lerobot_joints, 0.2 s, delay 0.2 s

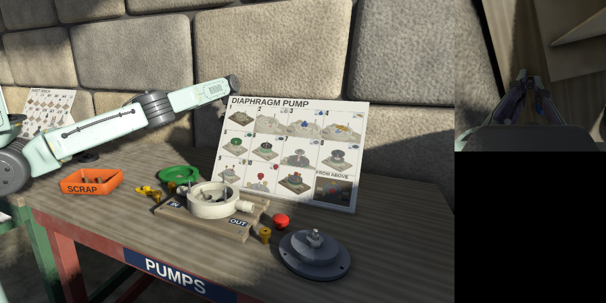R joints 36 106 -104 37 -87 97 -83, 874 -288 57, -5 -30 -95, -99 17 0, 11. Torso joints 560. Base. Camera 7 -710 372, 82 47 -33, 49 -87 -1
{"j1.pos": 36.1, "j2.pos": 106.0, "j3.pos": -104.1, "j4.pos": 36.8, "j5.pos": -87.1, "j6.pos": 97.0, "j7.pos": -82.7, "grip.pos": 9, "t1.pos": 560.0, "forward.pos": 0.0, "left.pos": 0.0, "turn_left.pos": 0.0}

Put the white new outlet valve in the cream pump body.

{"j1.pos": 43.9, "j2.pos": 112.9, "j3.pos": -99.3, "j4.pos": 60.7, "j5.pos": -82.4, "j6.pos": 100.6, "j7.pos": -68.0, "grip.pos": 6, "t1.pos": 560.0, "forward.pos": 0.0, "left.pos": -0.1, "turn_left.pos": 0.0}
